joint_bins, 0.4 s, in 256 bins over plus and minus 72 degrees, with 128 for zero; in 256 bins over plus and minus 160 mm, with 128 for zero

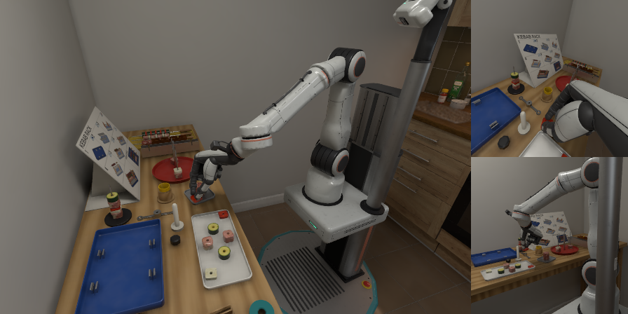R joints -13 -3 120 -68 61 113, 607 -12 966, 43 8 -90, 20 -98 1, 0, tips 21 56 177, 22 84 178, 9 64 90, -14 60 81, -31 59 73. Torso joints 397. Base. Camera 768 667 1481, -36 -80 -48, -91 41 0

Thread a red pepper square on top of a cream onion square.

147 122 128 134 123 116 1 128 128 128 128 128 128 128 128 127 127 129 127 128 128 127 128 128 128 128
